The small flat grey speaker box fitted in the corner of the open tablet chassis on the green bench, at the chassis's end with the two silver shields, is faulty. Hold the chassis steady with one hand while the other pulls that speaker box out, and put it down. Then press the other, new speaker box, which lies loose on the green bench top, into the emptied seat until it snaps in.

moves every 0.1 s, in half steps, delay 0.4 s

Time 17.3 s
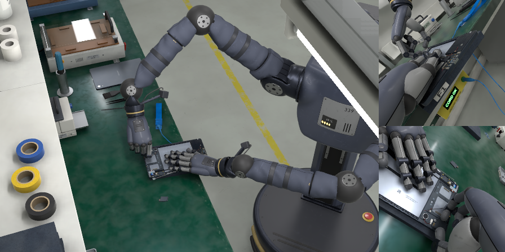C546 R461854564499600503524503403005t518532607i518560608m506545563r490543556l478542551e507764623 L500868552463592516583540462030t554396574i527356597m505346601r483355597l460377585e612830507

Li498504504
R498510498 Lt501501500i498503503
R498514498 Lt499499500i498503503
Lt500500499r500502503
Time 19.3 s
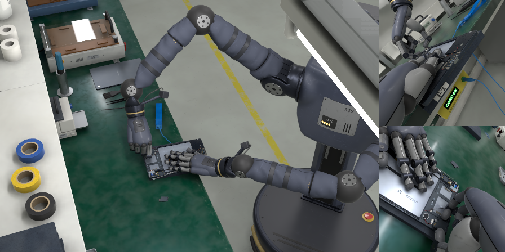C546 R461855564499600503524503403009t518530607i518563608m506545563r490543556l478542551e507764623 L500868552463592515584540462031t556397574i526355595m505346601r483355598l460377585e612830507

R496508501t500504497i501494496m500500497r500500497l501500497 Lt496499500i500501501r499499497
Ri501494497l501500497 Lt496499500r499498495
Rm500500497r500500497l501500497 Lt497499501m501518517r499498495
Rm500500497r500500497 Lt497499501i500501501m500519517r500502503
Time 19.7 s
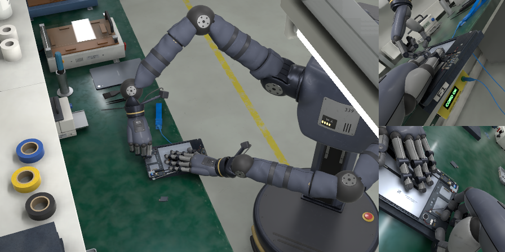C546 R461855564499600503524503403005t518532607i518561609m506543574r490540566l479539560e507764623 L500868552463592515584540462032t559397574i527355595m505346601r483354597l460377585e612830507

Rm500500497l500500498 Lm500519518r501504507
Rm500500497r500500497l500500498 Lt499500500i500502501r501505507
R496502501 Li500501500m500520518r501501502
R496498501m500500497r500501497l500501498 Li500502501
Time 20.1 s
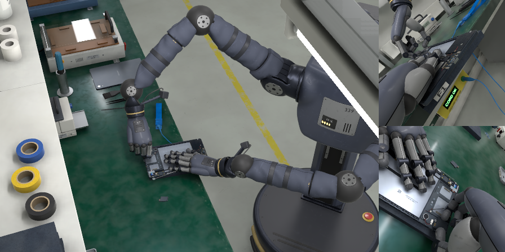C546 R461855564499600503524503403005t517532606i518561608m506544570r490540562l479539556e506764623 L500868552464592515584539462030t554396575i527355595m505345600r482352592l460377585e612830507

R496492501 Lt503501500i500501500
R498484500m500500497l500501498 Lt501500500i500501500r500501502
R498478498 Lt502500500i500500498
R498478498m500501498r499501499l500501499 Li500500498m500520517
